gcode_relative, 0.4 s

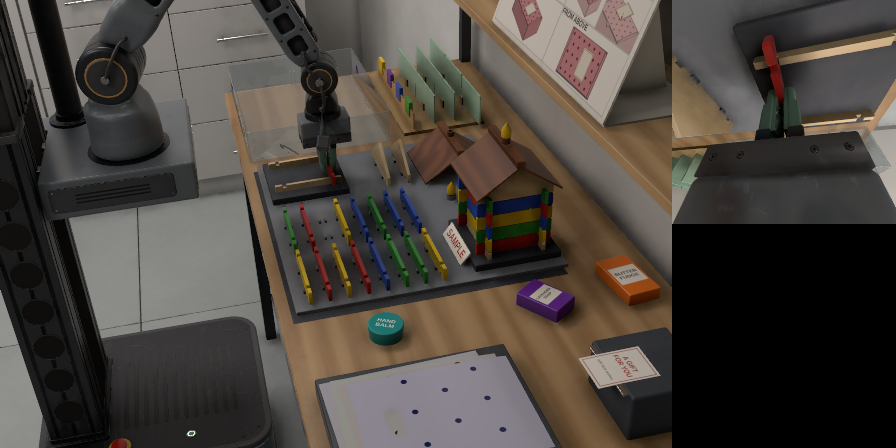R 436 -61 43, 0 0 -100, -100 -2 0, 5. Base. Camera 224 -1614 890, 12 84 -53, 98 -18 -7

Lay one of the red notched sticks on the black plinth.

G91 G1 X0.0 Y0.0 Z-1.1 A0.0 B0.0 C0.0 S22.3
